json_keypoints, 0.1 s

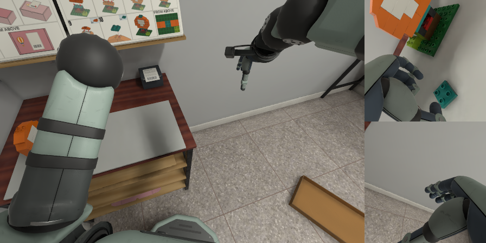R 549 -116 1104, 0 0 -100, 100 0 0, 81, tips 13 -10 103, 18 89 104, 3 90 105, -11 90 102. L 298 453 846, -1 0 -100, 11 -99 0, 28, tips 13 -11 90, 13 -68 91, 5 -37 62, -9 -34 56. Base. Camera 128 11 1398, 60 8 -79, 14 -99 0
{"right": {"points": [549.5, -116.3, 1224.1, 499.0, -116.4, 1104.2, 599.6, -116.4, 1104.1], "thumb": [12.5, -10.3, 103.3], "index": [17.8, 89.0, 104.3], "middle": [3.3, 89.6, 105.3], "ring": [-10.6, 89.9, 102.2]}, "left": {"points": [299.4, 453.5, 966.4, 300.3, 429.3, 846.5, 295.2, 477.3, 846.4], "thumb": [13.2, -11.5, 90.4], "index": [12.9, -67.9, 91.4], "middle": [5.4, -36.7, 62.4], "ring": [-8.7, -34.2, 55.6]}, "base": [0.0, 0.0, 0.000]}

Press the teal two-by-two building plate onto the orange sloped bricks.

{"right": {"points": [549.8, -116.4, 1224.0, 499.3, -116.3, 1104.1, 599.9, -116.3, 1103.9]}, "left": {"points": [299.9, 454.1, 949.8, 301.5, 430.3, 829.7, 296.0, 478.9, 829.9], "thumb": [12.9, -11.4, 89.7], "index": [13.2, -68.0, 91.5], "middle": [5.4, -36.8, 61.8], "ring": [-8.7, -34.2, 55.3]}}
